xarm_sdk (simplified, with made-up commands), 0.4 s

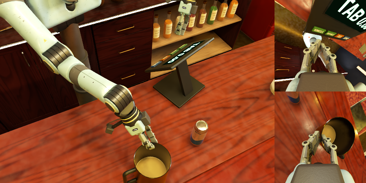R 694 -97 1159, 48 19 -85, 73 -63 28, 5. L 377 380 1219, 13 -38 -91, 29 -87 41, 0. Camera 941 -372 1915, -48 41 -78, 66 75 -1
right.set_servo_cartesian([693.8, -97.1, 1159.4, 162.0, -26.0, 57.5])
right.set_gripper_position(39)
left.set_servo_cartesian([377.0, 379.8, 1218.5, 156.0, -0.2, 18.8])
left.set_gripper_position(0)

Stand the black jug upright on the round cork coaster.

right.set_servo_cartesian([694.1, -97.1, 1154.0, 162.6, -26.1, 57.2])
right.set_gripper_position(219)
left.set_servo_cartesian([377.6, 379.9, 1218.5, 156.0, -0.1, 18.8])
